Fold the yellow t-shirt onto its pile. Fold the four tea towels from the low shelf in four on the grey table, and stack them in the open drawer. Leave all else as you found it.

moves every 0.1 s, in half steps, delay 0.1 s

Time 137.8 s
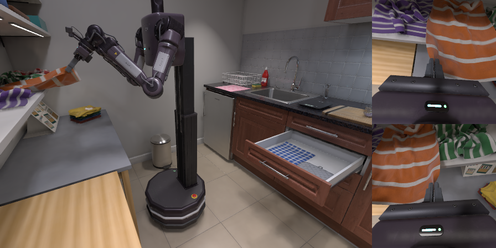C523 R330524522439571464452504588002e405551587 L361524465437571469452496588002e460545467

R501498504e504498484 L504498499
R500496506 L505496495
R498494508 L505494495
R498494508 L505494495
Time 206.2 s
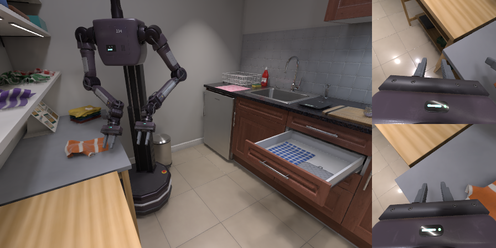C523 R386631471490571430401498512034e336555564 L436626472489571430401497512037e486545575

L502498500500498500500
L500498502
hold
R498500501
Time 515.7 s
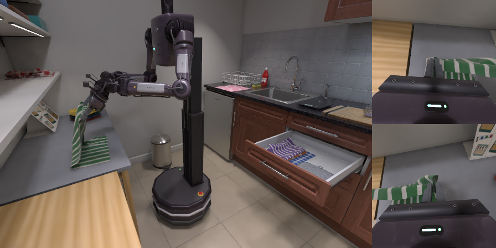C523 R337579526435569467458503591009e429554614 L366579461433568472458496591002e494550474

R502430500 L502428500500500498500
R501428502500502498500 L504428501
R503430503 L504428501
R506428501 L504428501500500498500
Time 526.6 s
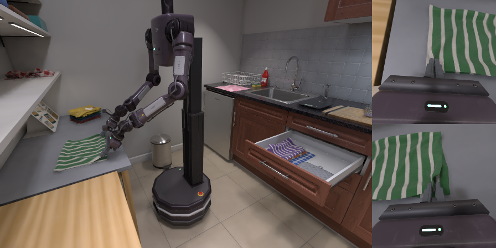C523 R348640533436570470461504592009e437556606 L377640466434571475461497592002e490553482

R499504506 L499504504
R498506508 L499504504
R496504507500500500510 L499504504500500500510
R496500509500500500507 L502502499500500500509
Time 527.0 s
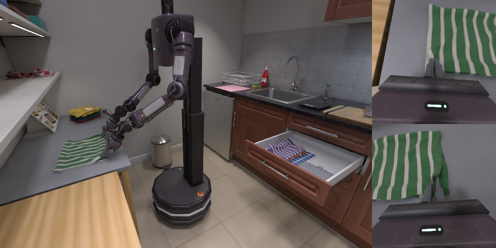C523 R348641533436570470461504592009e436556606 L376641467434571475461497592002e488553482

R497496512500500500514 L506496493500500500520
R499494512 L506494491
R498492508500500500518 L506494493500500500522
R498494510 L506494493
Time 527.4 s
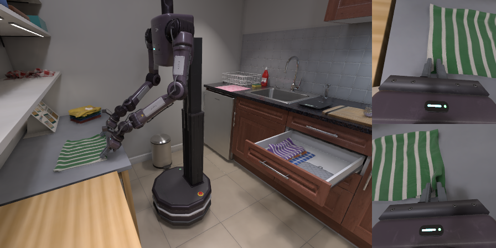C523 R347641535436570470461504592016e436556608 L377641466434571475461496592012e489553482

R498494510500500500529 L504494493500500500527
R498494510 L504494491
R499490510 L506490491
R504470507 L507468498e517494482
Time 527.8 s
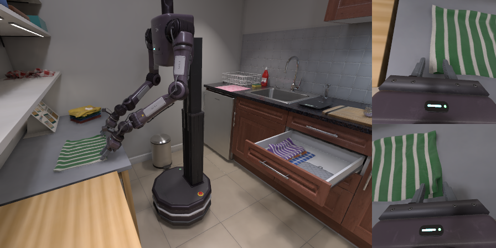C523 R346640537436571470461504592045e436556609 L377640464434571475461497592045e490552481

R505448503 L505446503
R505438503e507496529 L507438504
R507442504 L507442504
R506464501 L503464503
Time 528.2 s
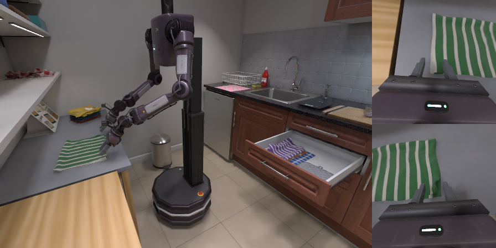C523 R346630538436571470461504592045e439555615 L379630463434571475461496592045e496551476

hold
hold
hold
hold
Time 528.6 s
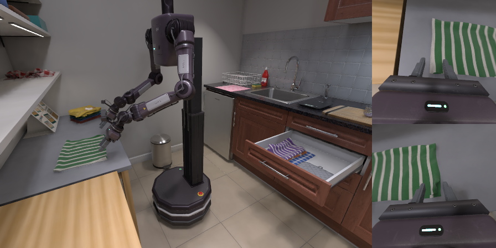C523 R347626539436571470461504592045e439555617 L379626464434571475461497592045e498551475

hold
R504498501
R504498501
hold
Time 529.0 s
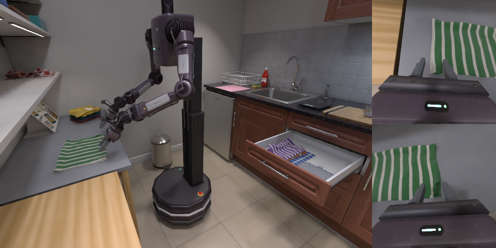C523 R347626539436571470461504592045e440555617 L379626464434571475461496592045e498551475

hold
R504496507500504500500 L505496514500504500500
R508494517500506498500 L509494531498508500500
R512492526499510496500 L514492549498510500500
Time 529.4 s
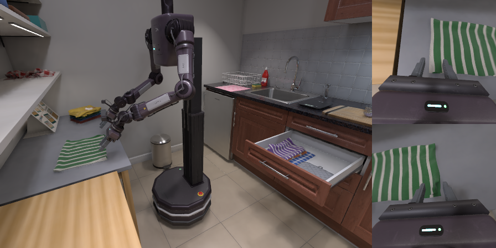C523 R348626539436571471463504593045e440555617 L379626466434571476463497593045e499551475

R514490534500514494500 L519490565498514500500
R519488546500518494500 L523486582498518500500
R522486553500522492500 L525484597498522500500
R525486556498524491500 L527484606498524500500
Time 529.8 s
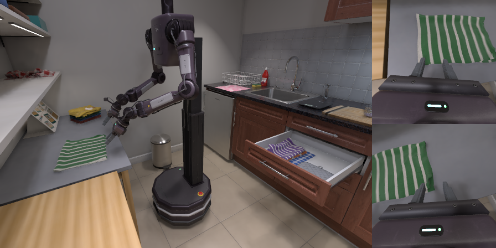C523 R351624548436574478474506596045e445554620 L383623481432571483474498597045e503551476

R525484556498524491503 L526484608499524498503e512500503
R525486556501524490500 L526484608497524497500
R523484557500524492500 L527484606496526499500
R525484556498524491500 L528484608498526500500
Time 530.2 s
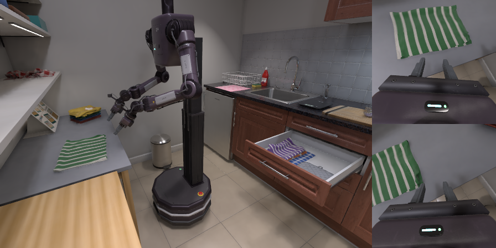C523 R356620560439578490493508599048e452553624 L389620505431572495493501600048e506551478

R527484556498524491500 L531484607499524498500
R527484556500524492500 L530484609499524498500
R525486556501524490500 L528484608498524500500
R525486556499524489500e515492514 L529484606496526499500
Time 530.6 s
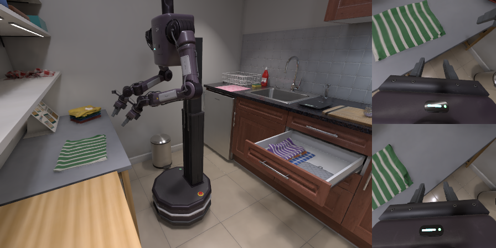C523 R362617573443583500512509599048e458551628 L395616530432573507512502599048e507552481

R525484556498524491500 L529484606497526497500
R525484556500524492500 L529484606499524498500e481508524
R527484554501524490500 L531484607498524500500e479508526
R527484554500524492500 L530484602498524500500
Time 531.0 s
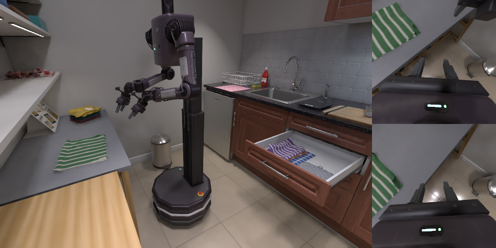C523 R367614586451587509531508595048e463549631 L401613554435574518531504595048e504554487

R526486552500522492503 L529484598499524498503
R522488543500520492500 L526488585499520498500
R518488534500516494500 L522490569498516500500
R514492526499512496500 L516492550498512500500
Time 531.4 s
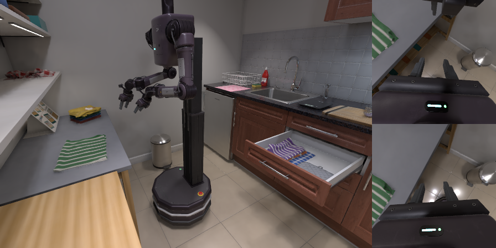C523 R372611596458590516546506588048e467547633 L406610574440575527546505588048e500556494

R510494517500508498503 L513494532500508500500
R506496508500504498503 L508496517
R504498501500500500503
hold
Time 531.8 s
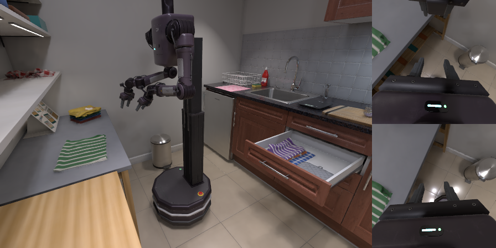C523 R373610600461591517551505586051e468546633 L408609581441575530551506586051e498556497

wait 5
R502498499
hold
hold
B500498502
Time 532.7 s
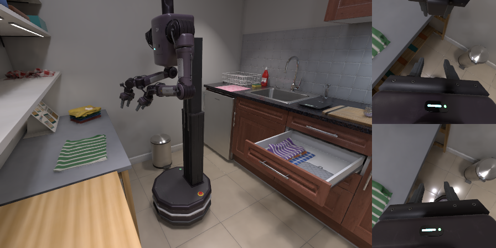C523 R373610600461590517550505586051e468546633 L408610581441575530551505586051e498556498

B502494509
B504488519
B507481530
B509475539
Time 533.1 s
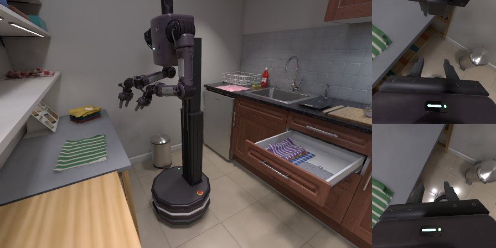C523 R370610597460590516547505588051e464546635 L405609580440575528547505588051e498556500

B511470547
B512465554
R500500500 B514461561
B516458567
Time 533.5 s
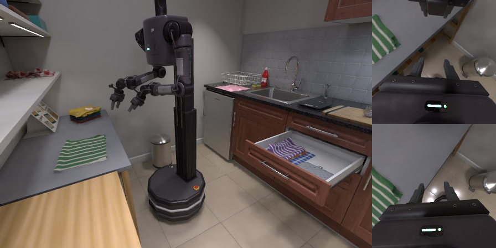C523 R354610589458590509533505594051e444546640 L391609577437575518533505594051e496556511

B517455572
B518453575
B519452577
B520451578
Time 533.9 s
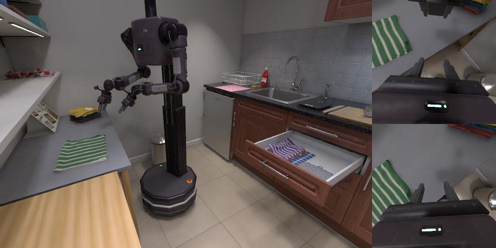C523 R334610572457590499510506599051e411546642 L373609569434575503511506599051e490556528

B519451578
B518452576
B518455572
B517458568
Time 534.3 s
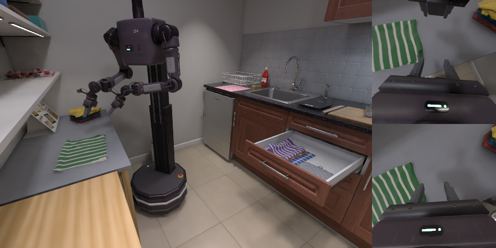C523 R317610550459590489486505599051e375546636 L356610556435575487487506599051e480556545

B515461563
B512464556
B511469548
B509475540
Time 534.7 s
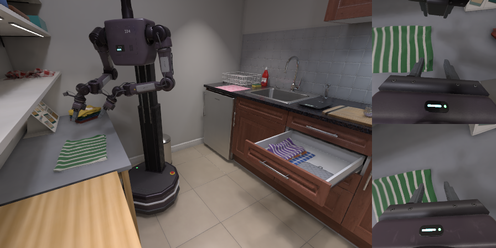C523 R308610530461590482468505595051e348546625 L345610543439575475468505595051e469556556

B507480531
B504486522
B502493512
hold
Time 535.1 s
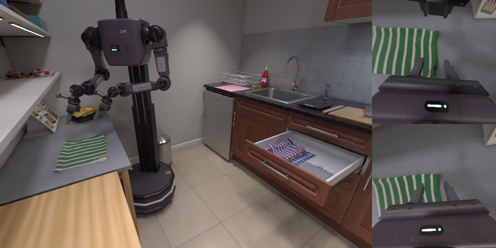C523 R306610520463590479460505591051e335546617 L341610537441575470460505592051e462556561

hold
hold
hold
hold
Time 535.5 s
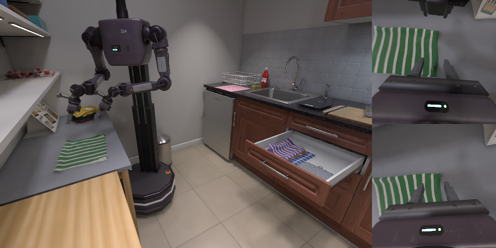C523 R306610520463590478460505591051e335546617 L342609537441575470460505592051e462556561

hold
hold
hold
hold
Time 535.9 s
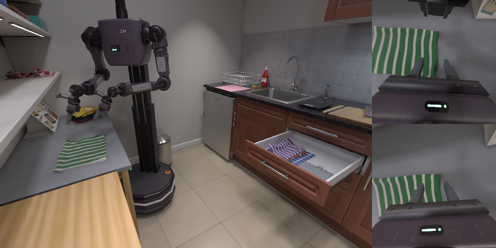C523 R306610520463590478460505591051e335546617 L341610537441575470460505592051e462556561

R502502500 L501502502
R502512500e500514498 L502512500e498514500
R501528502e500532500 L502528500e500532500
R501542502e502542500 L502542500e500542500
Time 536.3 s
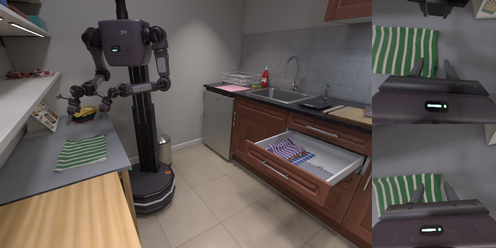C523 R306612520463590478460505591051e335547617 L341612537441575470460505592051e462557561

R502550500e506542500 L501550502e498542501
R502546500e506540500 L501548502e500540502
R501536502e500540500 L503538503e500540500
R501536502e500540500 L503536503e500540500
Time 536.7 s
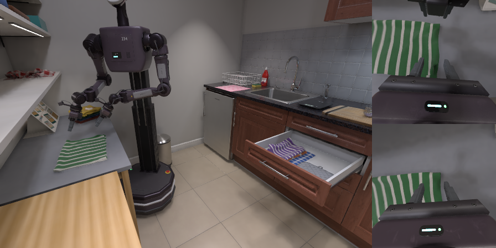C523 R306623520463590478460505591051e336557617 L341623537441575470460505592051e461566561

R503538503e500540500 L502538500e500540500
R502536500e498540500 L502536500e500540500
R502526500e492538500 L501528502e500540498
R502512500e492524500 Le500526498
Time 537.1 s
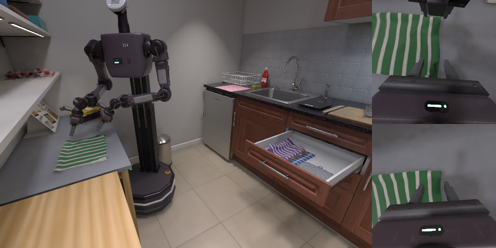C523 R306632520463590478460505591051e336566617 L341631537441575470460505592051e462575561

hold
L502498500
hold
hold
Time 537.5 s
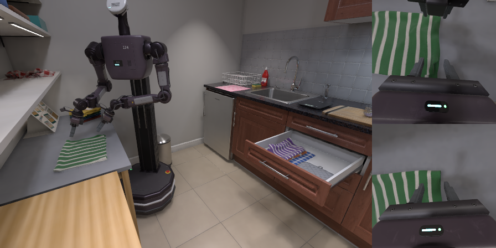C523 R306632520463590478460505591051e335569617 L341632537441575470460505592051e462579561

R502516499 L500518498502498500500
R501534496502498500500 L499536496
R499540496504498501500 L497542495502498500500
R501538496 L497538497503498503500
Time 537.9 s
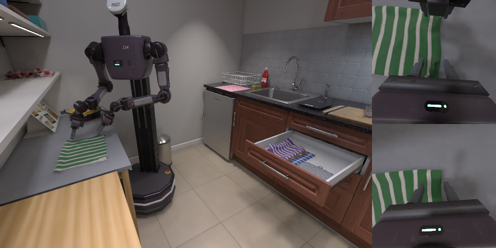C523 R306638519463591479459504591051e337570616 L341637536442576470459505591051e461579562

R502526499 L500526500
R502514500500498502500 L504516501500500500500
R502508500 L503510503
R502508500500500500500 L501508502
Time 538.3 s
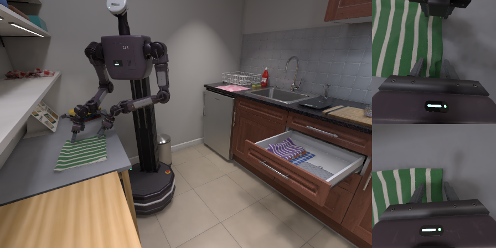C523 R306643519462590480458503591051e339571614 L341643535441575471458503591051e459579562

R502508500 L502510500
R502508500500500500494 L502508500500500500494
R502504499 L502504499
R502502499500500500489 L503504497500500500488
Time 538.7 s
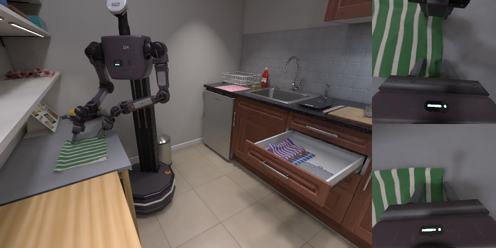C523 R306645519462590480459503591051e339571613 L341644536441575471459503591051e459579562

R503502497 L503504497
R505502495498500500484 L504504499500500498494
R504502499 L505504497
R502502499500498498494 L505504497498500500495
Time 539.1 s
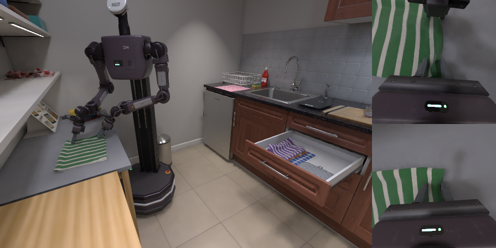C523 R306645518462590479459504591034e340572612 L341644535441575470458504591033e459579562

R503502497499498498500
R502502499498500500494 L505504497499500498494
R504502499 L505504495
R502502499498500500495 L505504497499500498494
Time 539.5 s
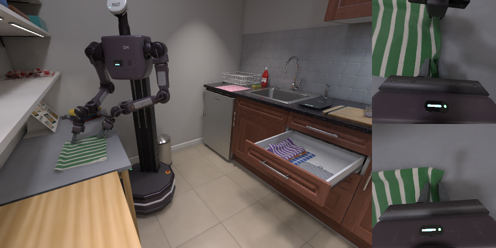C523 R307645517463590478458506591022e341572612 L341644534442575469458505591022e459579562

R503502497 L505504495
R502502499498500500494 L505504497497500497494
R503502497497500497500 L505504495495500497500
R502502499495500497494 L505504497495500497497
